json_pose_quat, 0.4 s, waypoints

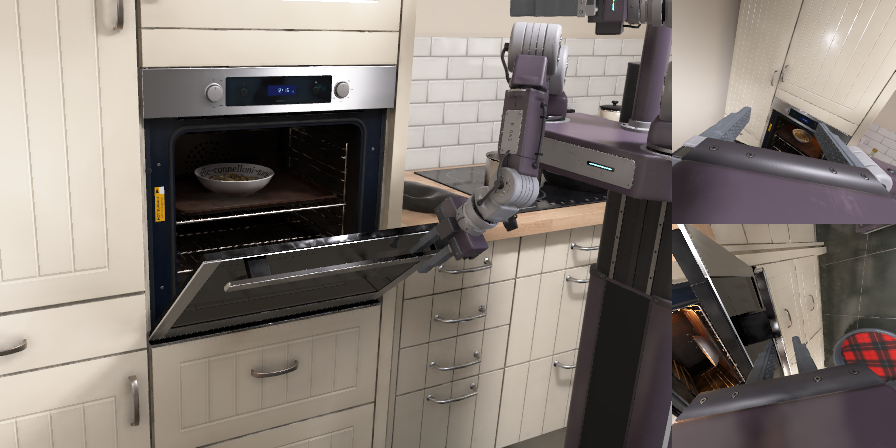R 401 -101 998, 21 -67 -71, 0 72 -69, 30. L 415 135 1491, 54 -84 -7, -83 -55 9, 110. Camera 1250 1030 1503, -48 -83 -30, -87 49 4
{"right": {"position": [0.401, -0.101, 0.998], "rotation": [0.097, -0.040, 0.923, -0.370], "gripper": 0.030}, "left": {"position": [0.415, 0.135, 1.491], "rotation": [0.353, 0.658, -0.320, 0.584], "gripper": 0.110}}

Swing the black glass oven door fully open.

{"right": {"position": [0.402, -0.084, 1.014], "rotation": [0.096, -0.040, 0.926, -0.364]}, "left": {"position": [0.416, 0.134, 1.491], "rotation": [0.352, 0.658, -0.320, 0.584]}}
